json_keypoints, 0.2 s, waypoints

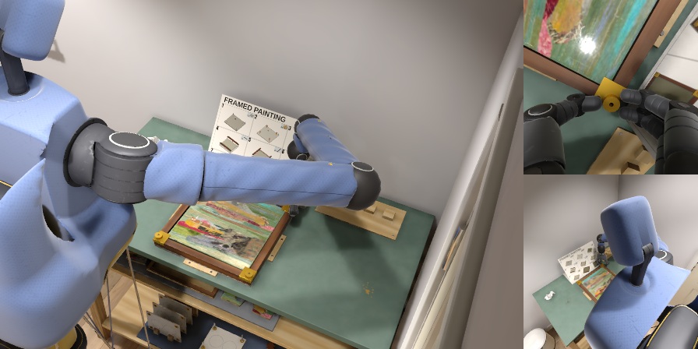R 704 -421 43, -1 0 -100, 91 41 -1, 26, tips 0 -25 158, 15 23 160, -15 24 160. Base. Camera -650 -860 1571, 66 27 -70, 43 -90 5
{"arm": {"points": [705.1, -420.9, 163.1, 683.4, -430.3, 43.2, 725.2, -411.5, 42.9], "thumb": [0.0, -24.9, 158.4], "index": [15.2, 23.2, 159.5], "middle": [-15.2, 23.9, 160.0]}, "base": [0.0, 0.0, 0.000]}

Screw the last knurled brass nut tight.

{"arm": {"points": [706.1, -421.7, 163.3, 690.7, -439.2, 43.5, 719.9, -404.8, 43.2], "thumb": [0.0, -24.1, 158.4], "index": [15.2, 22.9, 160.3], "middle": [-15.2, 23.1, 160.0]}}
